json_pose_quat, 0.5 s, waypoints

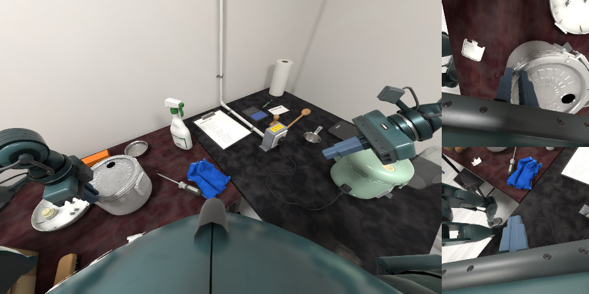R 336 -287 296, 11 70 -71, 99 -17 -1, 0. L 309 360 168, 1 1 -100, 90 44 1, 12. Base. Head -2 47. Camera 109 -3 580, 68 -3 -74, -4 -100 0
{"right": {"position": [0.336, -0.287, 0.296], "rotation": [0.249, -0.707, -0.595, -0.290], "gripper": 0.000}, "left": {"position": [0.309, 0.360, 0.168], "rotation": [0.000, 0.529, 0.848, 0.005], "gripper": 0.012}, "base": [0.000, 0.000, 0.000], "head": [-0.044, 0.827]}

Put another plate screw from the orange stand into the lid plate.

{"right": {"position": [0.337, -0.288, 0.296], "gripper": 0.003}, "left": {"position": [0.309, 0.360, 0.164], "rotation": [0.000, 0.526, 0.850, 0.005]}}
